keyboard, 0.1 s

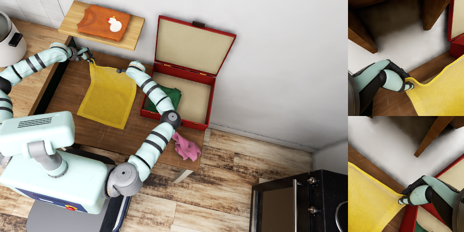R -85 1083 704, -17 98 4, 23 0 97, 0, tips 13 34 106, 19 45 106, 2 40 106. L -316 1083 759, 45 89 -10, -23 0 -97, 0, tips 13 -32 105, 19 -45 106, 3 -42 105. Base. Camera 2036, 11 92 38, 99 -12 0

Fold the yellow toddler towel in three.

R> f9 s3 i1 L> f9 s2 i2
